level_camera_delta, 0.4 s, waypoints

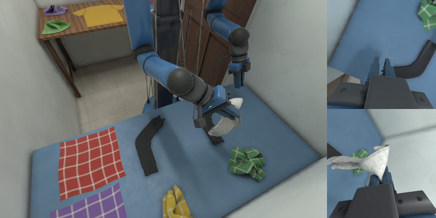R 241 423 306, 84 53 -10, 51 -85 -14, 10. L 386 546 574, 27 91 -32, -77 0 -64, 14. Base. Camera 1444, 2 79 61, 100 -2 0

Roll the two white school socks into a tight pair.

R484499492502523506499 L501500500500501499500 B500500500
